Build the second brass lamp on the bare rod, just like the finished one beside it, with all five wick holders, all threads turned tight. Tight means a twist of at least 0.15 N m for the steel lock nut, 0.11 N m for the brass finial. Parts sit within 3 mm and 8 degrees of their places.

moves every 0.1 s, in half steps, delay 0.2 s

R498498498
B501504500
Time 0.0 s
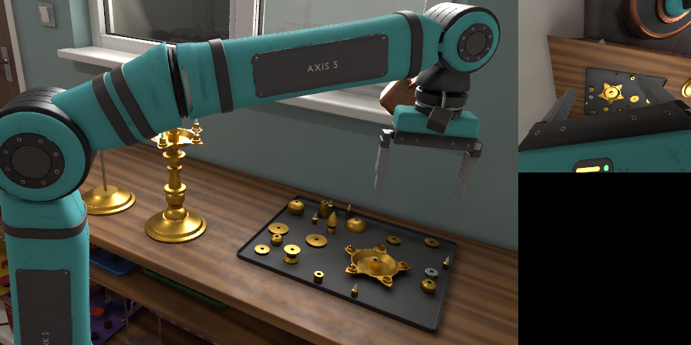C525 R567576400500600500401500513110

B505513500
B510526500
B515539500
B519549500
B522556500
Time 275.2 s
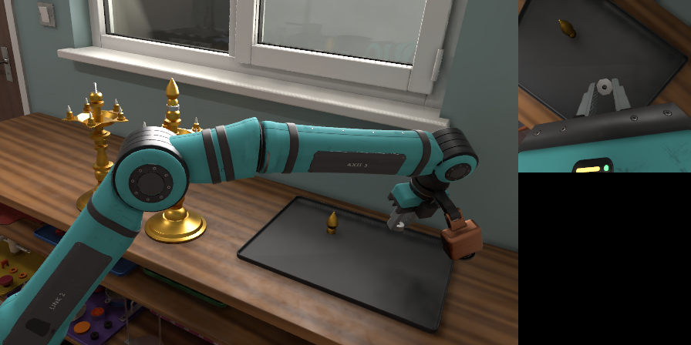C525 R580625465488592538595500531027

R379426551500508500500
R379428552500508500500
R380428552500508500500
R379428551500508500500
R379426550
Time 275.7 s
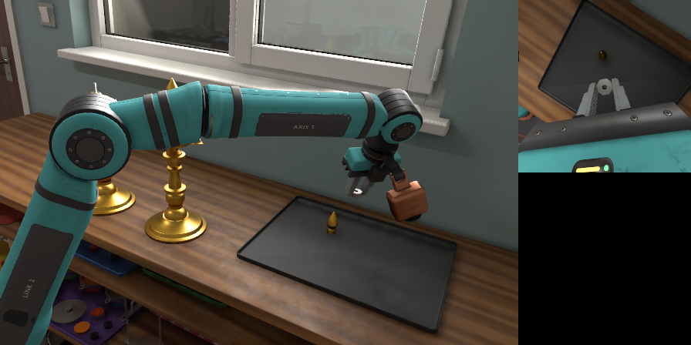C525 R559612475490592539597500526027

R380426550502506500500
R381428551502508502500
R379428550502508502500
R378430549500508500500
R377430549500506500500
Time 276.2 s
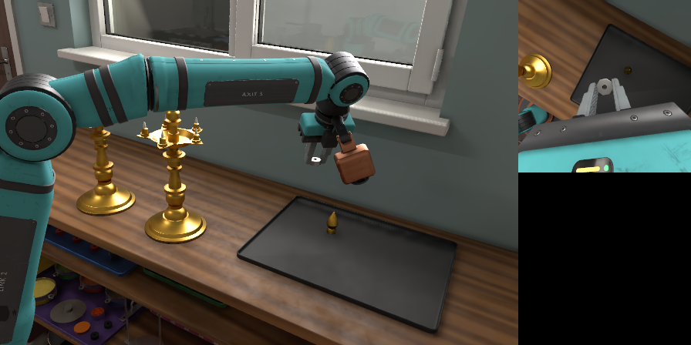C525 R534598486492592539598500520027

R375432549500508500500
R375432548500508500500
R374434545500508500500
R372436543502506500500
R371438543502506502500
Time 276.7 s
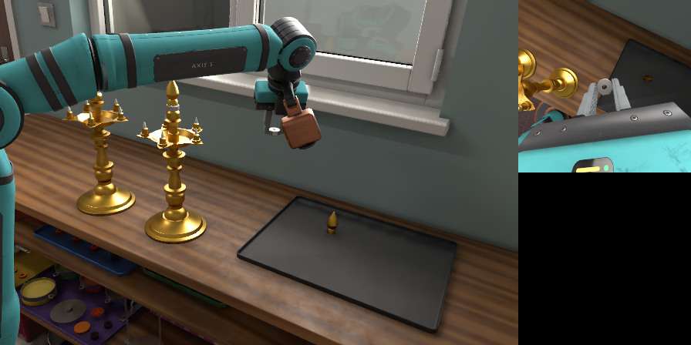C525 R507583497495592539599499514027

R371440542502506502500
R369442542500508502500
R367444539500508500500
R365446537500506500500
R363450535502504500500
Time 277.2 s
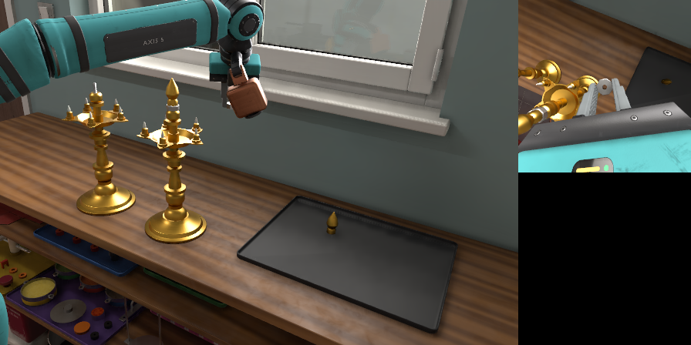C525 R481572506497592540600500508027

R361458533502504502500
R359464532500504502500
R357470529500504502500
R355474529
R354480526
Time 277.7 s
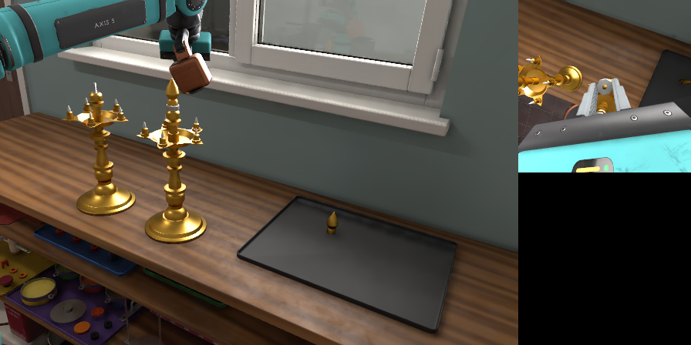C525 R453564513499592540600500504027

R352486523
R351490521
R353494519
R353498519
R357504519
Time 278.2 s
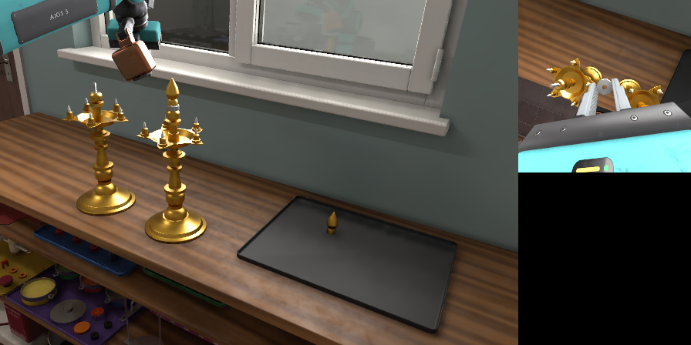C525 R426562518499592540600499504027

R373508516
R397514514
R435524509
R466530504
R490524500500500500500
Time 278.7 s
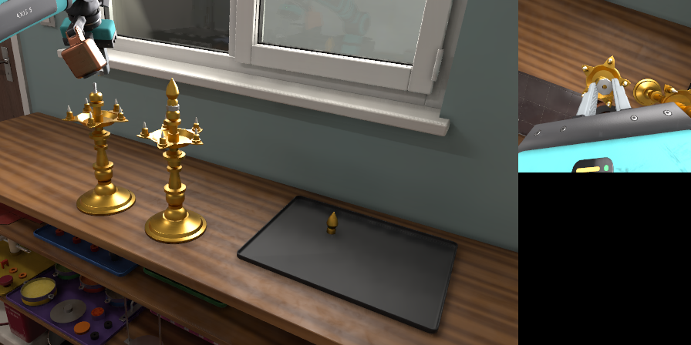C525 R402564521499592540600500504027

hold
hold
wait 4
R502500498
hold
hold
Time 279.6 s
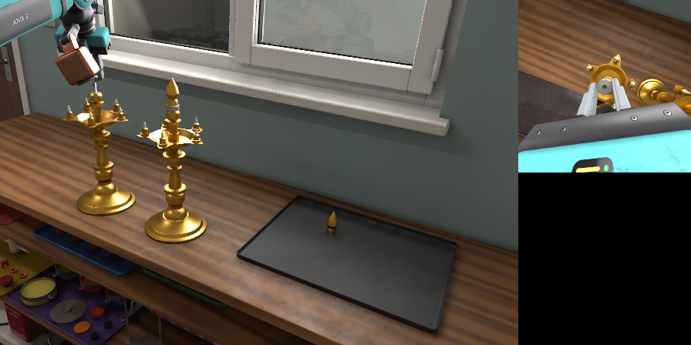C525 R400568521499592540600500504027

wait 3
R499498496
R499500496
R499504496
R500506498
R500510498
R500510498
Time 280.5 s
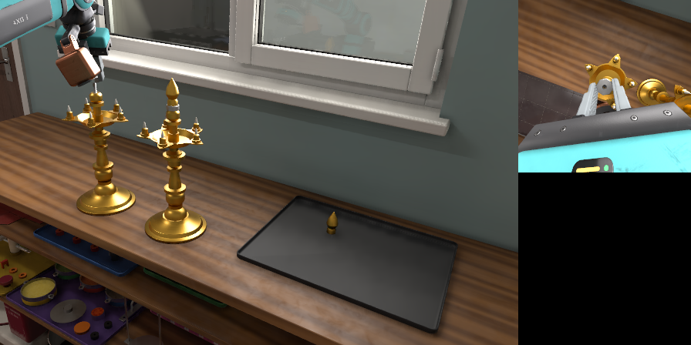C525 R401569521499592540600500504027

R500512498
R500512498
R500512498
R500512498
R500512498
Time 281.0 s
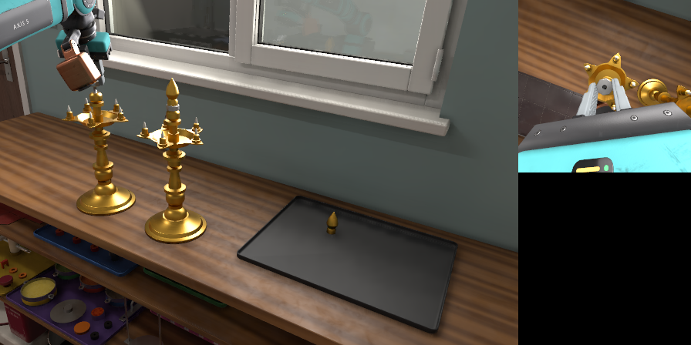C525 R401571521499592540600500504027

R500514498
R500512498
R499510496
hold
R500498498
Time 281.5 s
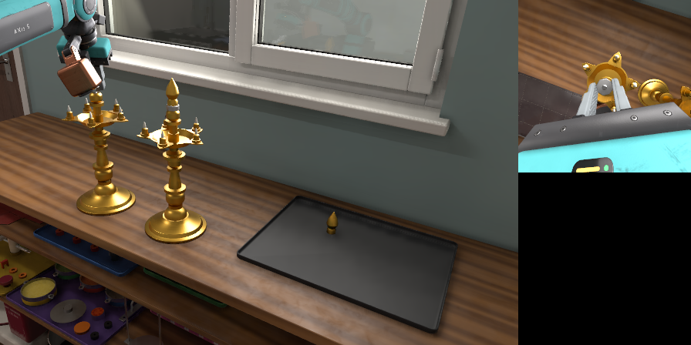C525 R401574521499592540600500504027

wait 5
R500498498500500500514
hold
hold
hold
R499498496500494500500
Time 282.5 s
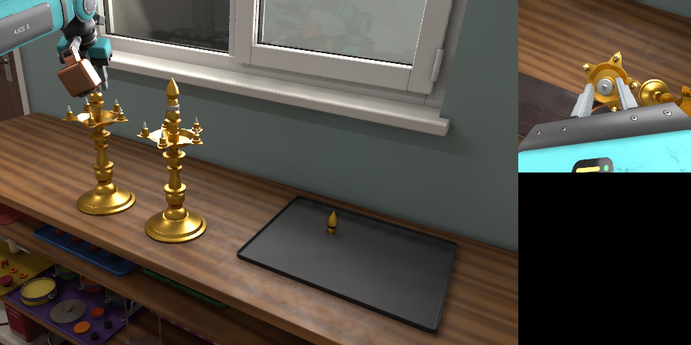C525 R401574521498592540600500504041

R499498496498484500500
R500498498494466499500
R500498498490446497500
R500500498486430495500
R500500496484420494500
R498498496485416492500
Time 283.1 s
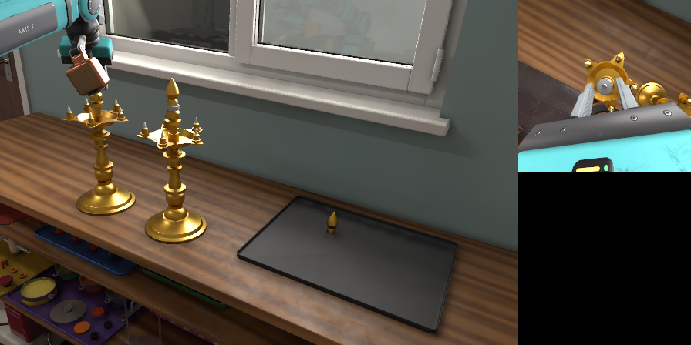C525 R401574521490594534596499530041

R499498498484414490500
R499498497485412488500
R499500497487412486500
R498500496491414486500
R499500496492414486500
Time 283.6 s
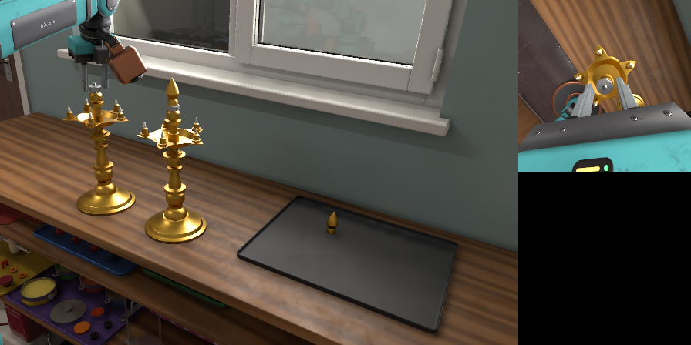C525 R401574521482597514561499579041

R499498496494414485500
R499498498496412484500
R501498497499412486500
R499498496501412487500
R500498496501414490500
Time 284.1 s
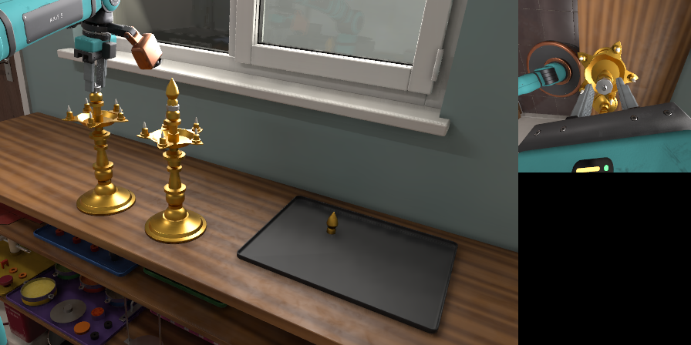C525 R401575521489599501503500600041

R500500498502414490500
R500500498504412490500
R499500497504412493500
R499498497505412494500
R499498497505412496500
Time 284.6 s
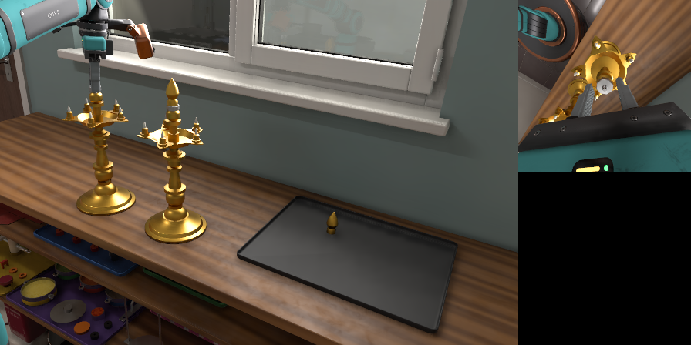C525 R401575521497600498444500583041

R501498498505412497500
R500498497504412499500
R500498497503412500500
R499498498502412499500
R499498498500412500500
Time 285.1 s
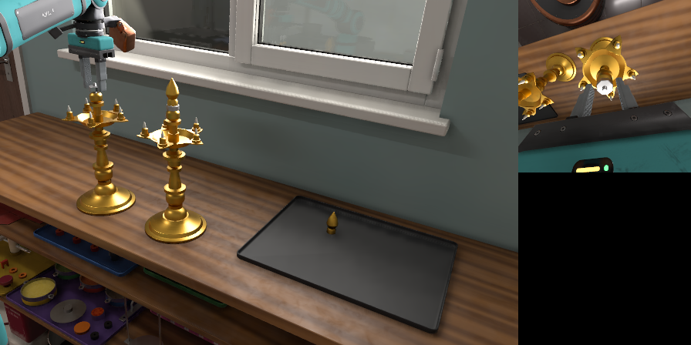C525 R401575521500600499406500534041

R500498498500412500500
R500498498500412500500
R500500498500412500500
R500500498500412500500
R499500498499414502500
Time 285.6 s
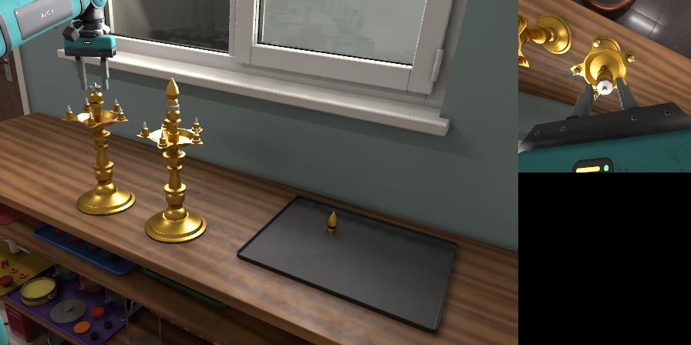C525 R401575521500600499402500478041

R499498497499424502500
R499498497500440500500
R500498497500460500500
hold
hold
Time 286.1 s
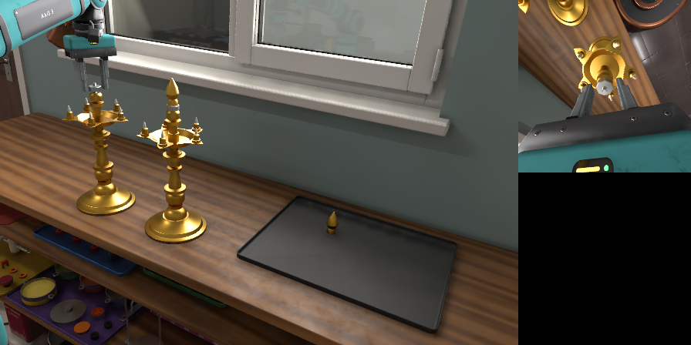C525 R401575521501600499428500431041

hold
hold
hold
R500498497501500501460
hold
hold
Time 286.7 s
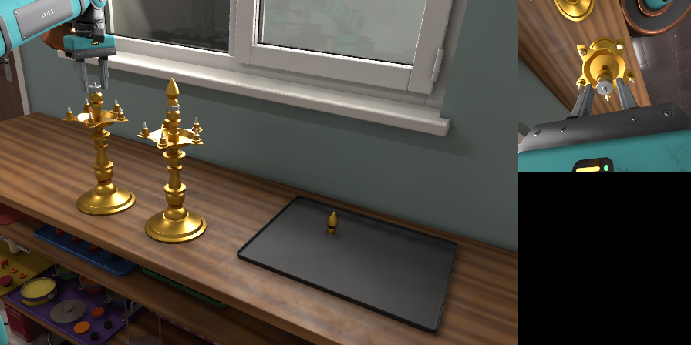C525 R401575521500600499432500427030

hold
R499498499500508500500
R499498499500546500500
R499498499500590500500
R500498497500624500500
R501498498501638498500
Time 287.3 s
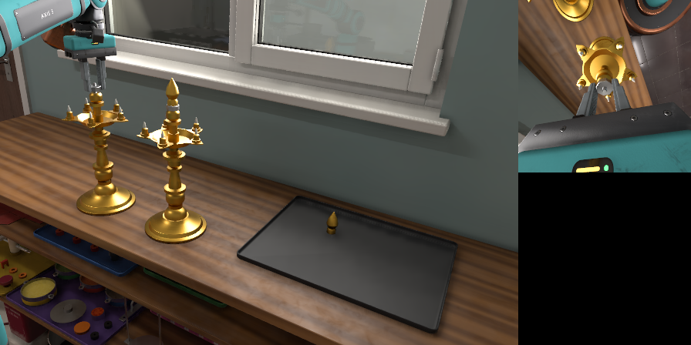C525 R401575521500600499424500435027

R501498498501642498500
R500498498500642500500
R500498498500642500500
R500498498500642498500
R501498497499644498500
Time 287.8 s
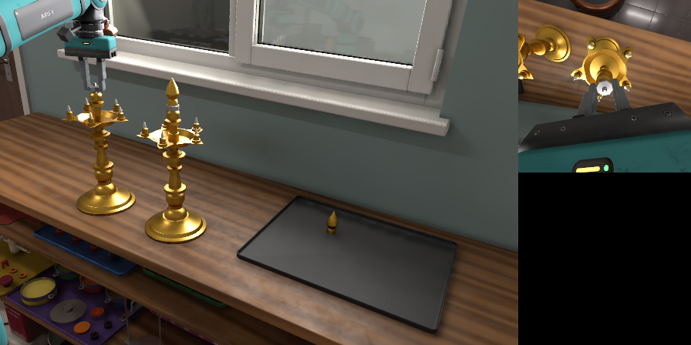C525 R401575521499600500404500527027

R502498499500644500500
R501498499500644500500
R501498498500644500500
R501498498500642500500
R500498498498642500500
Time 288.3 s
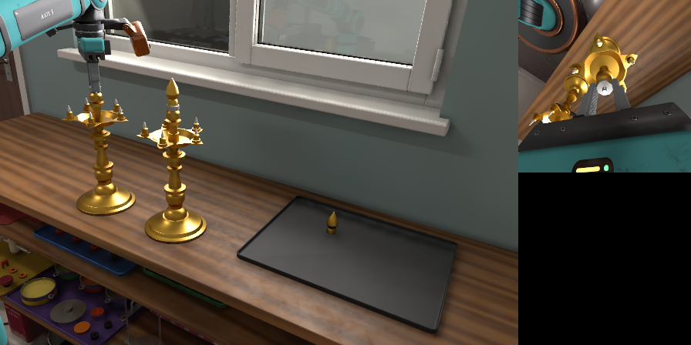C525 R401575521499600500473500596027

R502498498498642500500
R501498498500616498500
R501498497499572498514
R500498497499502498500
R500498497500436500500
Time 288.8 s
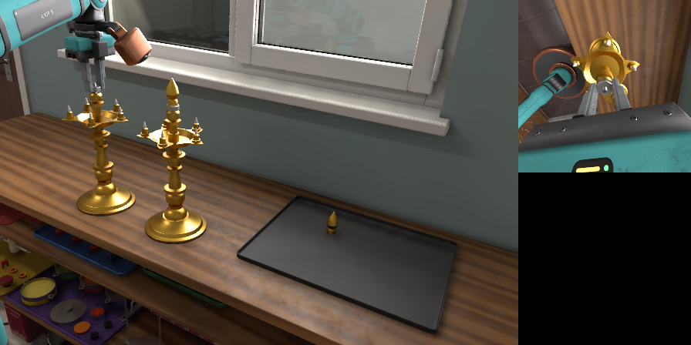C525 R401575521500600501562500578028

R500498497500388500500
R500498497500364500500
R499498498500356500500
R500498498500356500500
R498498498500356500500
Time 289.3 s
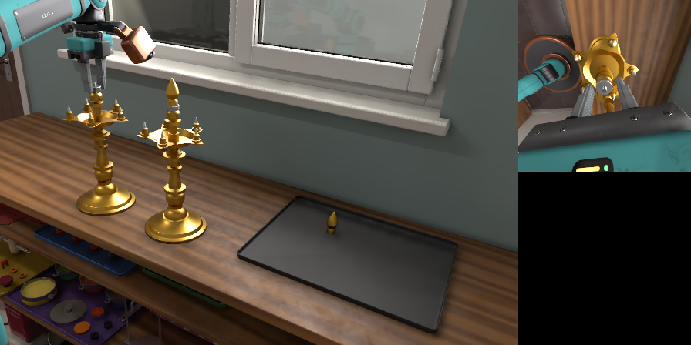C525 R401575521500600500504500600041

R499496496500358500500
R499498497500356500500
R499498497502356501500
R500498497501356501500
R501498497501358502500
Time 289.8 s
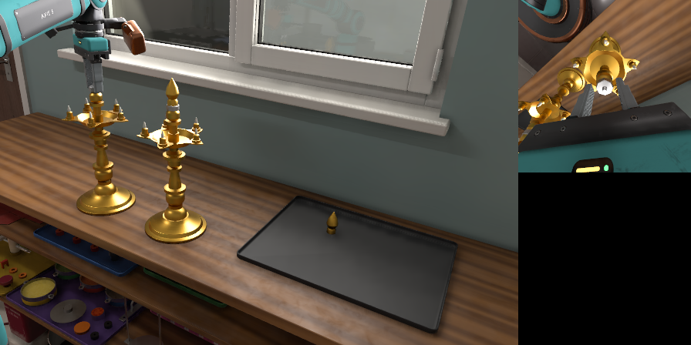C525 R401575521500600499423501564041

R501498497500358500500
R500498498500358500500
R500498498500356500500
R498498498500370502500
R499498497499410502500
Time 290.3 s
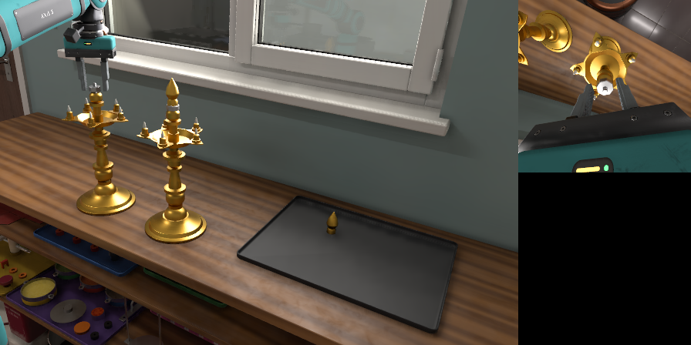C525 R401575521501600500409500458041

R500498497499468502460
R500498497500540500500
R500498497500596500500
R500498497500630500500
R501498498500642500500
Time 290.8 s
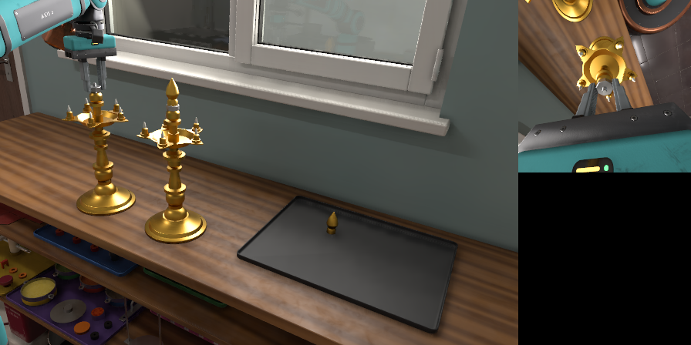C525 R401575521500600500422500437028

R501498498501644498500
R500498498500644498500
R500498498500642498500
R500498498500642498500
R502498499499642498500
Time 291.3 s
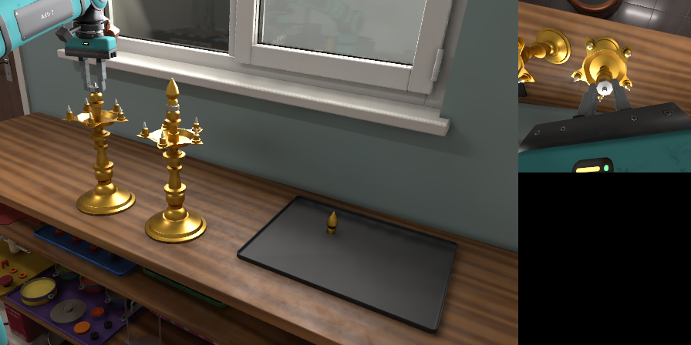C525 R401575521499600500409500540027

R502498499499644498500
R501498499500644497500
R501498498499644497500
R501498498500642500500
R502498498500642500500
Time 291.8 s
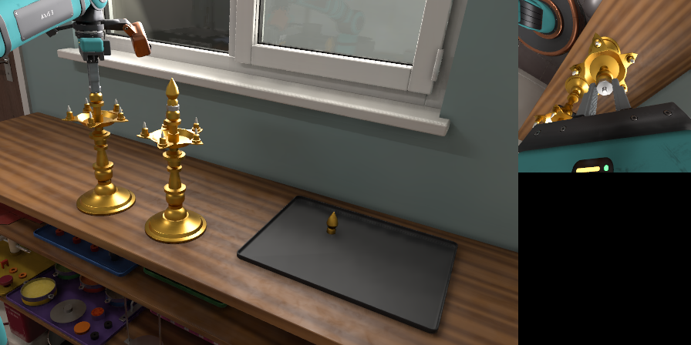C525 R401575521500600500477500597027

R502498498500640500500
R501498498498606499500
R501498497497562499500
hold
R500498497500506500500
